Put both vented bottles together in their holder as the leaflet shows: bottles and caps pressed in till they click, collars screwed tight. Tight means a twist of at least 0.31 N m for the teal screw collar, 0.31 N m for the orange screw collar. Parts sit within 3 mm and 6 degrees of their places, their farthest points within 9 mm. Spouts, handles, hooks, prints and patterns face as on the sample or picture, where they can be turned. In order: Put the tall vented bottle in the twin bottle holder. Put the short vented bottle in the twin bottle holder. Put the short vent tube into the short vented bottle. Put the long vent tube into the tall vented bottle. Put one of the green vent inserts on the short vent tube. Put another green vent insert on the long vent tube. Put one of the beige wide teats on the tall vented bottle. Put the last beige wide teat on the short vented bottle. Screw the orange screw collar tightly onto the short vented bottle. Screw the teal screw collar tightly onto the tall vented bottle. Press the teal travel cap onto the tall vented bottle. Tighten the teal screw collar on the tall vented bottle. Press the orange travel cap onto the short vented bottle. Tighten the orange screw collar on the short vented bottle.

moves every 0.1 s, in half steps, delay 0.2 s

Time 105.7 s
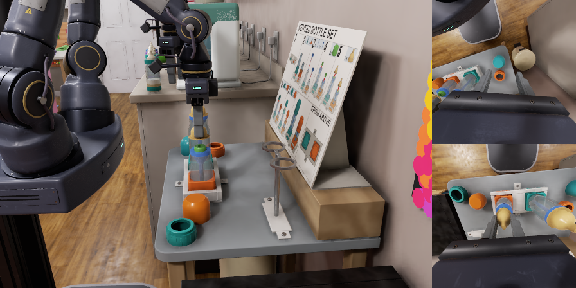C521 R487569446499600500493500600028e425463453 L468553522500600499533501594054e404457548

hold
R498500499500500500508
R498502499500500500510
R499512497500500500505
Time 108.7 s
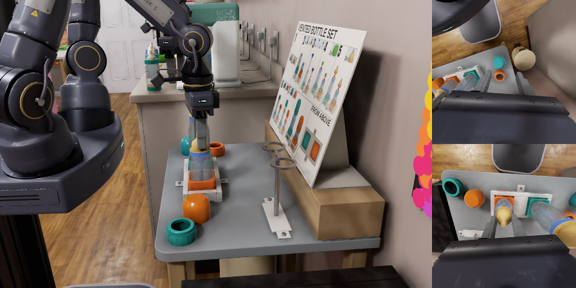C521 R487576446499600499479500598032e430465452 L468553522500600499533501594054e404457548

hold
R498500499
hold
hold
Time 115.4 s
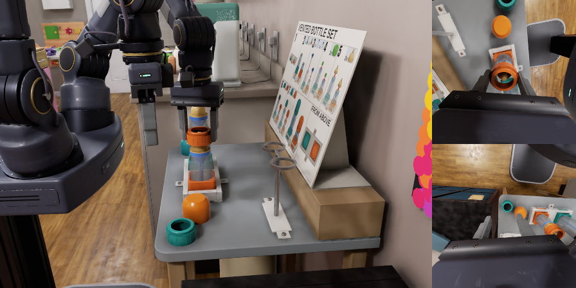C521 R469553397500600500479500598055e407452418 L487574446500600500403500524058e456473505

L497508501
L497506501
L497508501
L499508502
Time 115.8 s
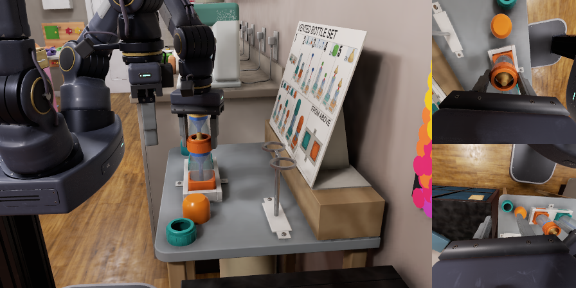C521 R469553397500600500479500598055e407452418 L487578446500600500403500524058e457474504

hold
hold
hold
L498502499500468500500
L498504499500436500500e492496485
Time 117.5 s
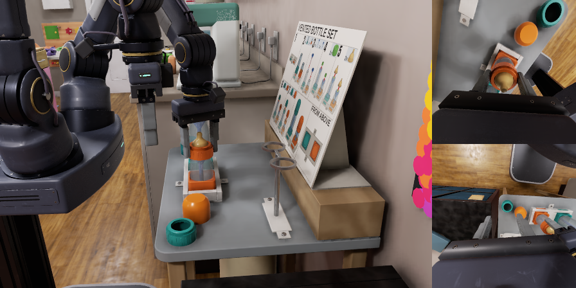C521 R469553397500600500479500598055e407452418 L487582446500600500410500456058e451472493

L497502501500610500500
L496502503500612500500
L498502504500612500500
L499502502500614500500
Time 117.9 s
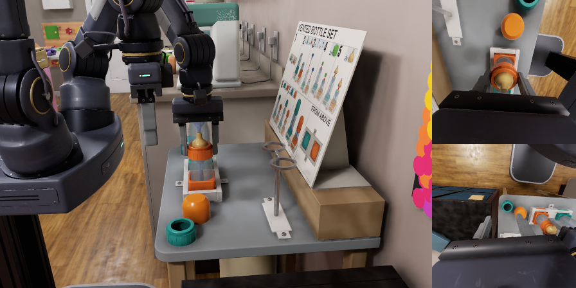C521 R469553397500600500479500598055e407452418 L487582446500600500400500506058e452472495

L499502502500614500500e532522534
L499502502500612500500
L498502504500614500500
L499504502500612500500
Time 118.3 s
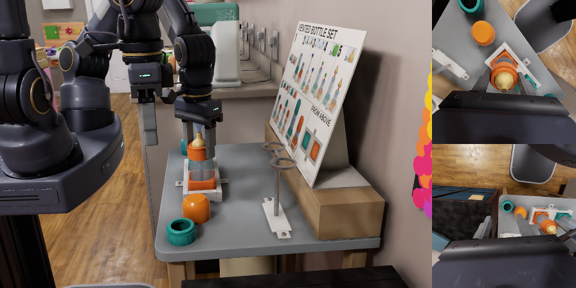C521 R469553397500600500479500598055e407452418 L487582446500600500435500576059e458475501

L499504502500612500500
L499502502500614500500
L499502502500614500500e529528528
L499502502500612500500
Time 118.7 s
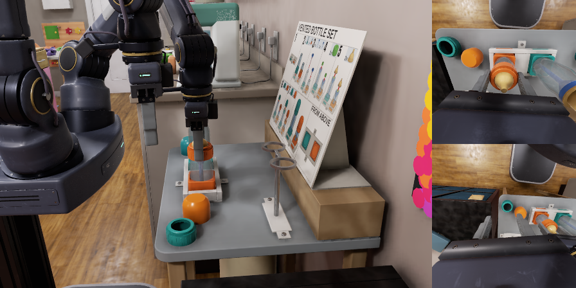C521 R469553397500600500479500598055e407452418 L487582446500600500511500599059e463479506

L499502502498614499500
L499502502498612499500
L499502502500612500500
L500502500500612500500e525534521
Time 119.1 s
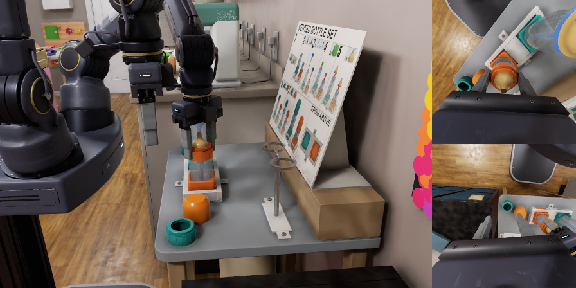C521 R469553397500600500479500598055e407452418 L487582446500600500580500560059e468485512

L500502500500614500500
L500502500500614500500
L500502500498612499500
L499502502498612499500
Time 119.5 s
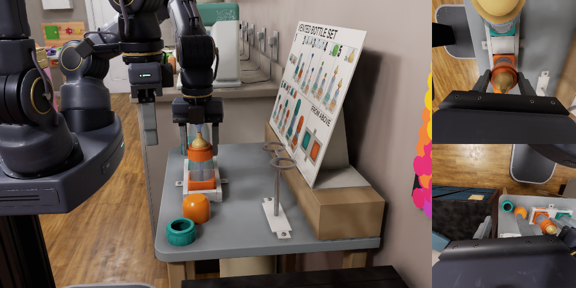C521 R469553397500600500479500598055e407452418 L487582446500600500599500483059e472490515

L497502501500612500500e519534516
L498502499500612500500
L498502499500614500500
L497502501500612500500
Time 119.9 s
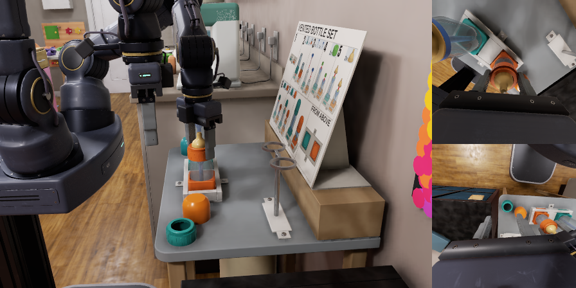C521 R469553397500600500479500598055e407452418 L487582446500600500556500417059e476496518

L497502501500612500500e514532512
L497502501500614500500
L497502501500612500500
L497502501500606500500
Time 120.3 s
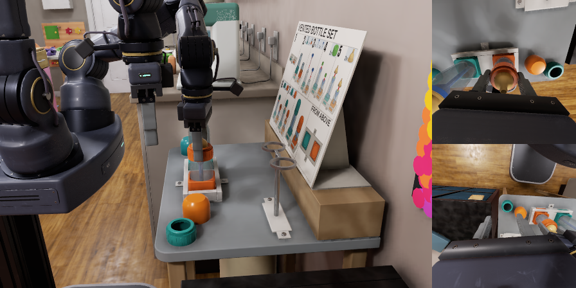C521 R469553397500600500479500598055e407452418 L487582446500600500478500402059e478502520

L497502501500568500500
hold
hold
hold
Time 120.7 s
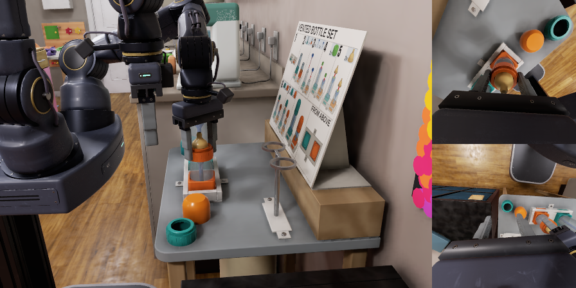C521 R469553397500600500479500598055e407452418 L487583446500600500423500436059e480505522

L499502502500500500510
L497502501500500500508
Le504510502
hold
hold
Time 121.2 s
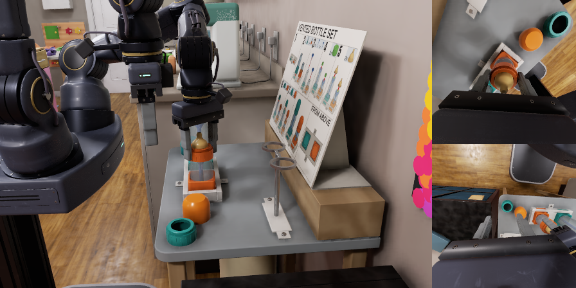C521 R469553397500600500479500598055e407452418 L487583446500600500420500440067e480506522

hold
L499496502500476500500
L499496502500434500500
L499496502500402500500
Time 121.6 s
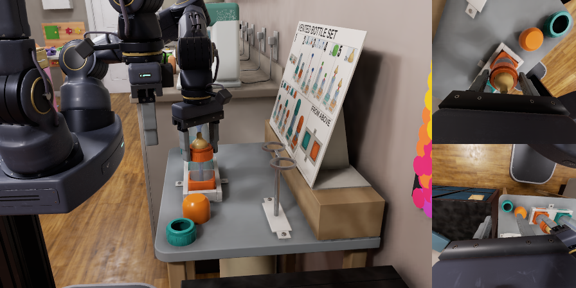C521 R469553397500600500479500598055e407452418 L487583446500600500421500439067e480507522

L499496502500394500500e491480496
L499498502500392500500
L497498501500390500500
L497498501500392500500
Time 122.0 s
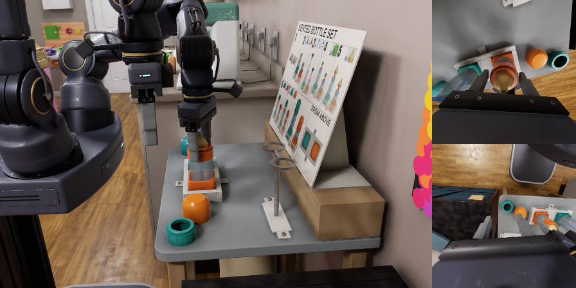C521 R469553397500600500479500598055e407452418 L487583446500600500478500402067e479502521

L497498501500392500500e490478493
L499498502500390500500
L498500504500392500500
L497500501500392500500
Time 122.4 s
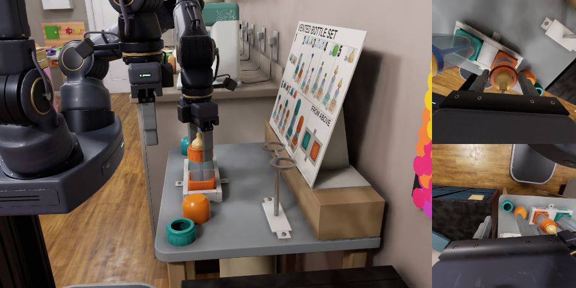C521 R469553397500600500479500598055e407452418 L487582446500600500554500416067e476497519

L497498501500392500500e487478487
L497498501500390500500
L497498501500390500500
L497498501500390500500
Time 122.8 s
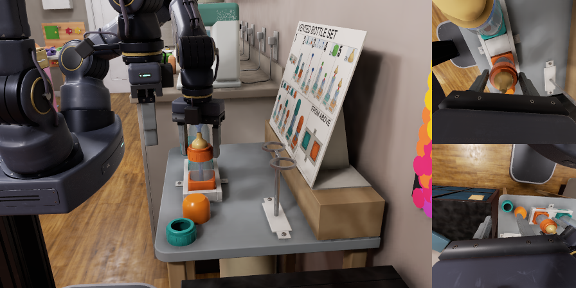C521 R469553397500600500479500598055e407452418 L487582446500600500598500479067e473491516

L497498501500392500500e484478483
L497500501500394500500
L497498501500390500500
L497498501500390500500
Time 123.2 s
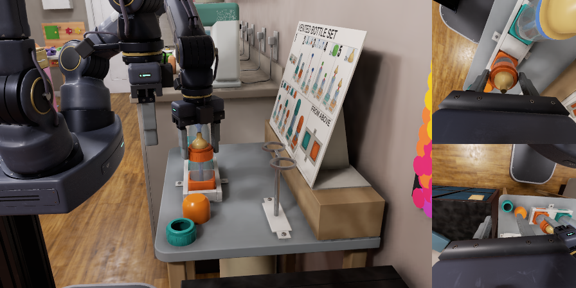C521 R469553397500600500479500598055e407452418 L487583446500600500584500555067e469486513

L497498501499390502500
L500498500499390502500e483482480
L500498500500390500500
L499500502500390500500
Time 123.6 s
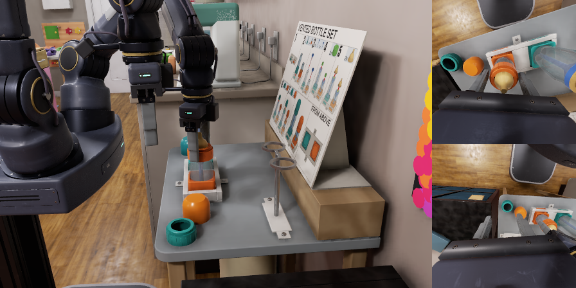C521 R469553397500600500479500598055e407452418 L487582446499600499519501598067e464481508

L497500501500394500500
L497498501500418500500e484490483
L497498501500458500500
hold
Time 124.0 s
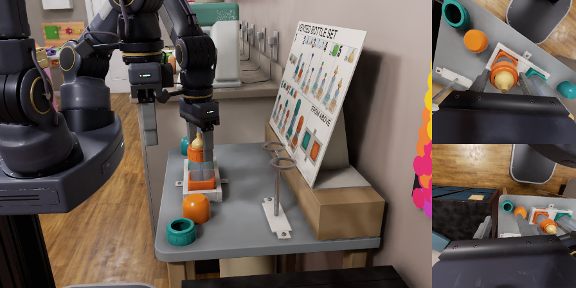C521 R469553397500600500479500598055e407452418 L487583446500600499445500583067e460477503

hold
hold
L499498502500500500497
L499498502500500500496
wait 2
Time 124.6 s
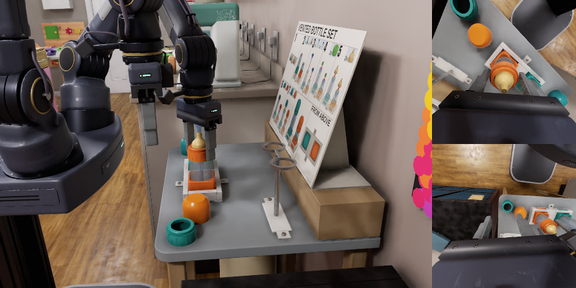C521 R469553397500600500479500598055e407452418 L487583446500600499436500577067e459476502

hold
L497498501500500500497
hold
L497500501500500500497
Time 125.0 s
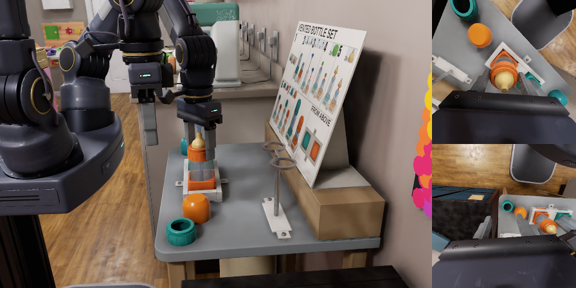C521 R469553397500600500479500598055e407452418 L487582446499600499436500577063e459476502

hold
hold
L497500501500524500500
L497502501500566500500
L497504501498596499500
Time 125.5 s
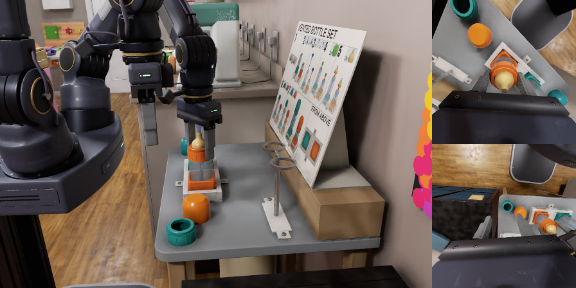C521 R469553397500600500479500598055e407452418 L487582446499600499437500578059e459476502

L497504501498608499500
L497504501500608500500e528526525
L497504501500608500500
L497504501498610499500
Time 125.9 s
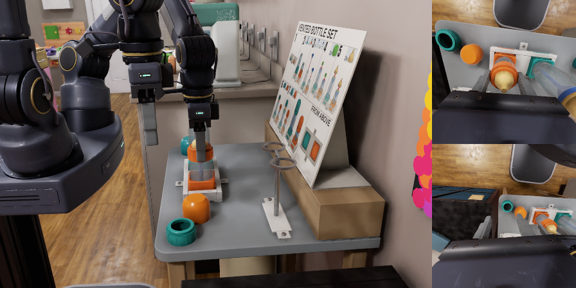C521 R469553397500600500479500598055e407452418 L487583446499600500499500600059e462479505

L497504501498608499500
L497504501500610500500
L497504501500610500500e527532522
L499504502500608500500
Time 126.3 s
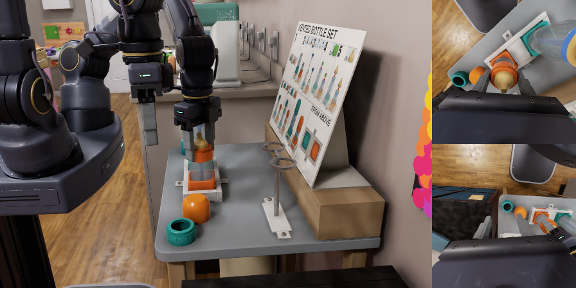C521 R469553397500600500479500598055e407452418 L487583446500600500570500571059e467483510

L499504502500608500500
L499504502500608500500
L499504502500610500500
L499504502500610500500e520532519
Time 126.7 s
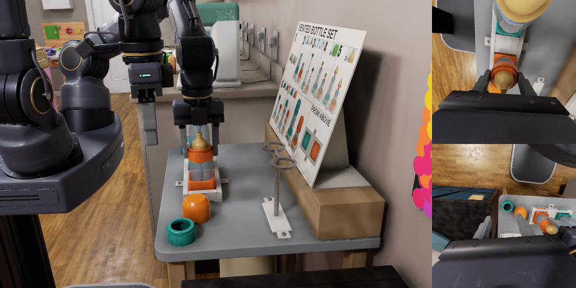C521 R469553397500600500479500598055e407452418 L487583446500600500600500501059e471489514

L499502502500608500500
L499502502500608500500
L497502501499610502500
L499502502499612502500e516534517
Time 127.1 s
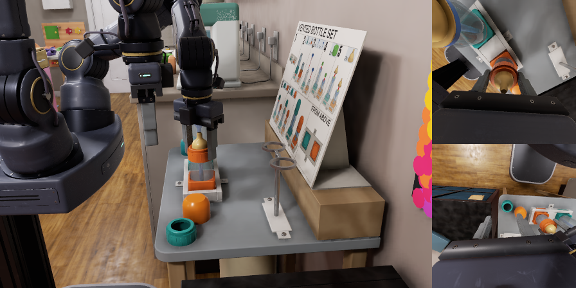C521 R469553397500600500479500598055e407452418 L487583446500600501579500438060e475494517

L497502501500614500500
L499502502500614500500
L497502501499612502500e514530512
L497502501499590502500
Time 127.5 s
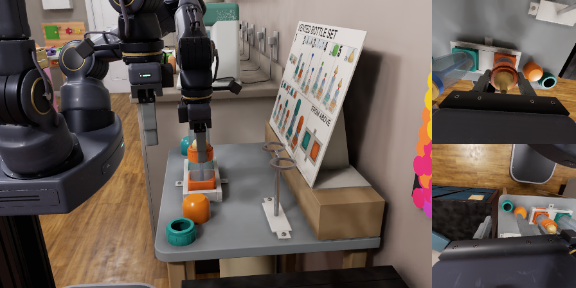C521 R469553397500600500479500598055e407452418 L487583446501600500503500400059e477500520

L497502501500550500500
hold
hold
L497504501500504500490
